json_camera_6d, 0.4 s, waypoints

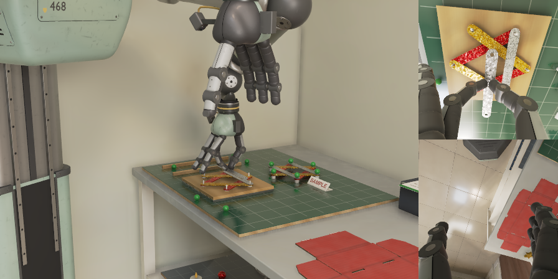R 46 -61 803, 0 97 24, 59 -19 78, 126, tips 0 -75 145, 23 74 147, 0 74 147, -23 74 147. L 52 68 1446, 1 97 24, 88 -12 46, 0, tips 0 10 145, 23 -91 138, 0 -8 147, -23 -91 137. Base. Camera 487, 0 -97 -24
{"right": {"position": [0.046, -0.061, 0.803], "rotation": [-0.805, -0.143, 0.575, 0.593, -0.187, 0.783], "gripper": 0.126, "thumb": [0.000, -0.075, 0.145], "index": [0.023, 0.074, 0.147], "middle": [0.000, 0.074, 0.147], "ring": [-0.023, 0.074, 0.147]}, "left": {"position": [0.052, 0.068, 1.446], "rotation": [-0.476, -0.205, 0.855, 0.879, -0.122, 0.461], "gripper": 0.000, "thumb": [0.000, 0.010, 0.145], "index": [0.023, -0.091, 0.138], "middle": [0.000, -0.008, 0.147], "ring": [-0.023, -0.091, 0.137]}, "base": [0.000, 0.000, 0.000]}

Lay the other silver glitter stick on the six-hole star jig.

{"right": {"position": [0.046, -0.061, 0.803], "rotation": [-0.805, -0.142, 0.576, 0.593, -0.188, 0.783], "gripper": 0.126, "thumb": [0.000, -0.075, 0.145], "index": [0.023, 0.074, 0.147], "middle": [0.000, 0.074, 0.147], "ring": [-0.023, 0.074, 0.147]}, "left": {"position": [0.007, 0.079, 1.461], "rotation": [-0.482, -0.209, 0.851, 0.876, -0.120, 0.467], "gripper": 0.000, "thumb": [0.000, 0.006, 0.143], "index": [0.023, -0.097, 0.134], "middle": [0.000, -0.002, 0.144], "ring": [-0.023, -0.092, 0.137]}, "base": [0.000, 0.000, -0.001]}
